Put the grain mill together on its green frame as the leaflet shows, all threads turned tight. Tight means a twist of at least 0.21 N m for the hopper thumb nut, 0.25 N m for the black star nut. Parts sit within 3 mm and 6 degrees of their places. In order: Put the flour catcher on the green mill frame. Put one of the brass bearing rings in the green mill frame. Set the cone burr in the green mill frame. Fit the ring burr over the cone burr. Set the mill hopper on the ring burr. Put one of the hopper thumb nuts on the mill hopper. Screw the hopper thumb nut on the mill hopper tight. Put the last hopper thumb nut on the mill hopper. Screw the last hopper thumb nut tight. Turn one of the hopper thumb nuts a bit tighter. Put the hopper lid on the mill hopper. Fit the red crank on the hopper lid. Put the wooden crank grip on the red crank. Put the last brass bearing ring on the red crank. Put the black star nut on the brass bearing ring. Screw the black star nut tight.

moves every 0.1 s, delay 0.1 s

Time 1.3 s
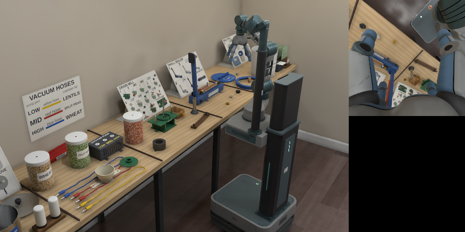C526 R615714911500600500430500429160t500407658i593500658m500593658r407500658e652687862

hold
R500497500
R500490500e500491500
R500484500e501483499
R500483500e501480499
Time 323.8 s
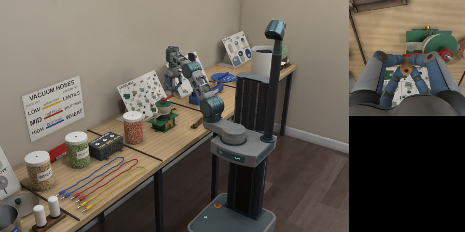C526 R496758870497600493401496486020t500480657i518500657m500519657r479500657e525704814

R500505499m499486493
R500505499m499486493
R500506499m499486493
R500506500m499486493
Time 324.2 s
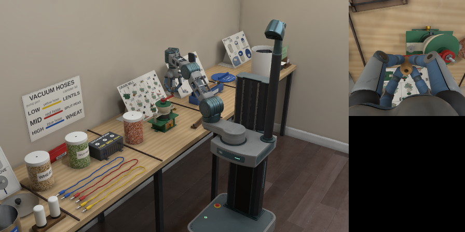C526 R496760870497600493401496486020t500480657i518500657m500519657r479500657e523705814

R500505500m499486493
R500505499m499486493
Rm499486493
Rm499486493
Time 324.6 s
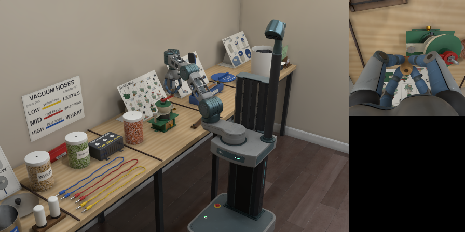C526 R496762870497600493401496486020t500480657i518500657m500519657r479500657e522707814

Rm499486493
Rm499486493
Rt500508496i488500494m499487494r513500494
Rt500504499i494500498m499494498r506500498
Rt500499500i501500500m500501500r499500500
Rt500497500i503500500m500503500r497500500
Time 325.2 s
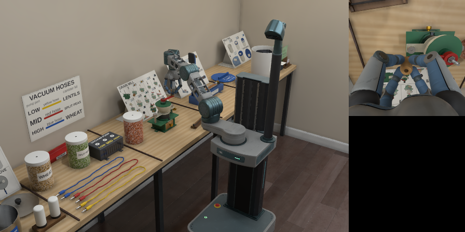C526 R496762870497600493401496486023t500479657i520500658m500521657r478500657e522707814

Rt500496500i504500500m500504500r496500500
Rt500489500i513500500m500511500r489500500
hold
Ri509500500r494500500
Ri503500500r498500500
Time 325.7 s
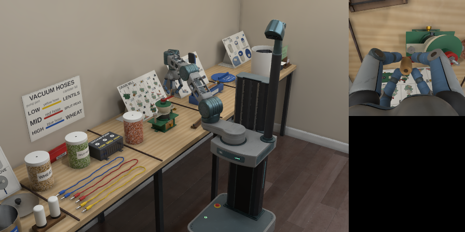C526 R496762870497600493401496486042t500469657i531500658m500530657r468500657e522707814

hold
R500499500
R500490501
R501477502
R502473502501500500500
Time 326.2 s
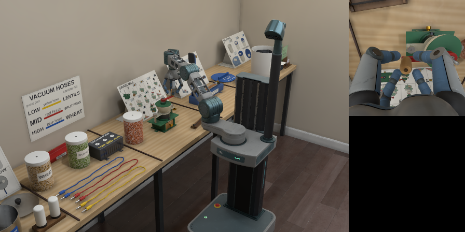C526 R495760870497600493401496486045t500467657i532500658m500532657r468500657e525703814

R502479501503500499500
R500485501504500498500
R499486502504500499500
R501485503503501499500t500501500i499500500m500499500r501500500e520490502
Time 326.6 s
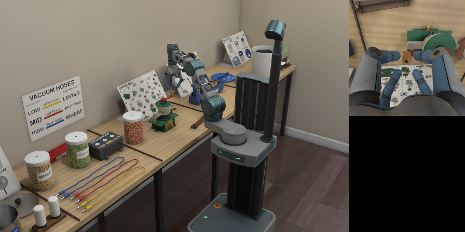C526 R496752870500600497401499486045t500467657i532500658m500532657r468500657e533697812

R501488491502499499500t500502500i496500499m500496499r504500499e520487495
R502493475501497500500t500505498i491500497m500491497r509500497
R501497459501494500500t500502499i496500499m500497499r503500499
R501499447501492500500t500499501i502500501m500502501r498500501
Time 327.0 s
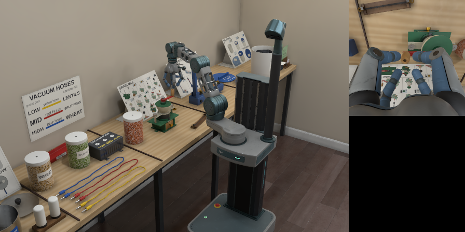C526 R497748864500600500401500483037t500471656i527500656m500527656r473500656e540689804

R504499441500491500500
R505499439499491500500
R503500438499491500500
R503500438499491499500
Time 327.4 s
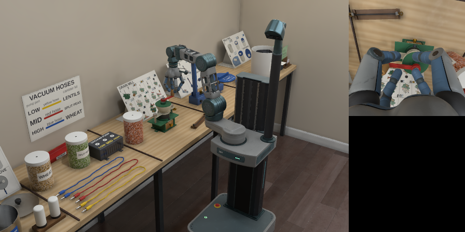C526 R498748839500600501404500471042t500469658i530500658m500530657r470500657e549682784

R504499438499491499500
R504499437499491499500
R503500437499491500500e525502471
R503500437499491500500
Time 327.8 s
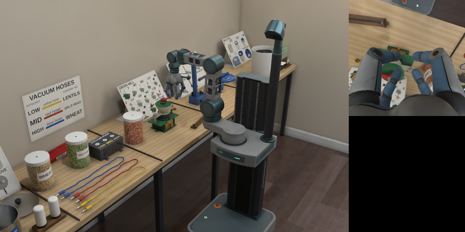C526 R500748813500600501409500459043t500469658i530500658m500530657r470500657e560681769

R503500438499491499500
R501500438499491499500
R497502438499491499500
R492505439499491499500
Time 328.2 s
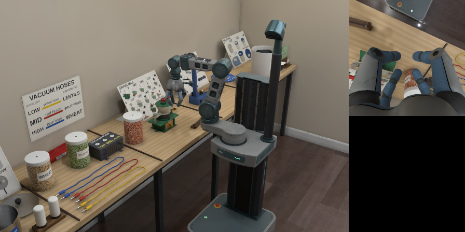C526 R500748787500600501415500447043t500469658i531500658m500530657r470500657e569684761

R485508441499491499500
R478512443499491500500
R474514445499490500500
R473515446499491500500
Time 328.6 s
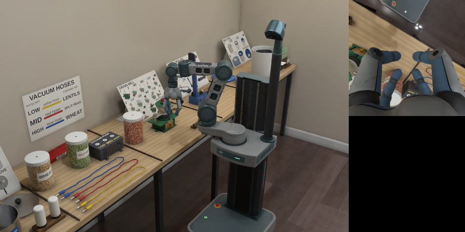C526 R494753763500600501423501436043t500469658i531500658m500530657r470500657e564683757

R472515446499491500500
R472515446499491500500
R472515447499491500500
R473515448499491501500
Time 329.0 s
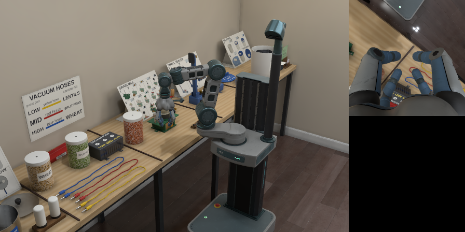C526 R483759741501600501432501427043t500469658i531500658m500530657r470500657e550681751

R476513454499492501500
R481510462499494501500
R487506476499496501500
R494503490
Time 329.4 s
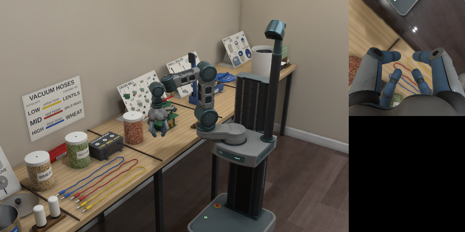C526 R474764723501600500440501420043t500469658i531500658m500530657r470500657e540681744

hold
R500500500500500500500
hold
hold
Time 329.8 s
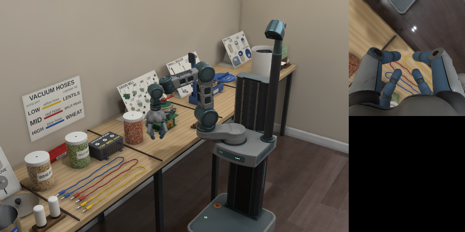C526 R473764721500600500441500419043t500469658i531500658m500530657r470500657e539681743

B499500498
B495500488
B487500471
R500499503 B478501453
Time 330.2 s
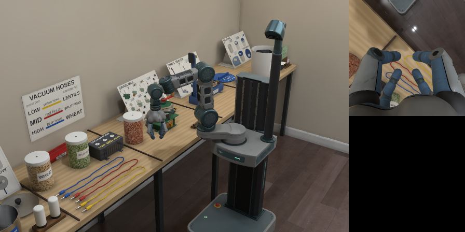C526 R473765725500600501439501421043t500469658i531500658m500530657r470500657e540681747

B472501441
B470502438
B472502441
B476501451
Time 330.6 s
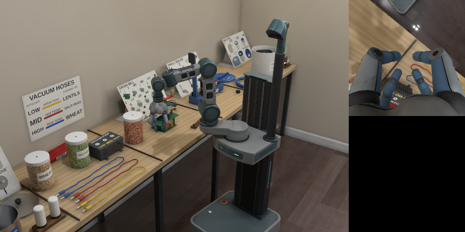C526 R478764757500600500426500433043t500469658i531500658m500530657r470500657e548681767

B483501467
B492500485
R499501498 B494500497
B488500502
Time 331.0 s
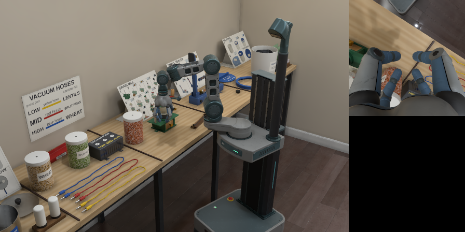C526 R482764771500600500420500439043t500469658i531500658m500530657r470500657e552681774

B477500501
B466500500
R501499500 B456500500
B449500500
